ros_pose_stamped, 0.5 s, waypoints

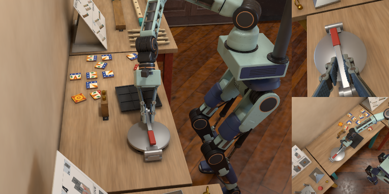R 501 310 75, 6 60 -80, 100 1 8, 15. Base. Camera 649 1266 914, -12 -79 -61, -99 14 0
pose: {position: {x: 0.5006, y: 0.3096, z: 0.0750}, orientation: {x: -0.658, y: -0.681, z: -0.251, w: 0.199}}
gripper: {position: 0.0153}
base: {forward: 0.0000, left: 0.0000, turn_left: 0.000}

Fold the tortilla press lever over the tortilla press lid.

pose: {position: {x: 0.5019, y: 0.3092, z: 0.0710}, orientation: {x: -0.663, y: -0.675, z: -0.235, w: 0.222}}
gripper: {position: 0.0000}
base: {forward: -0.0001, left: 0.0001, turn_left: 0.000}
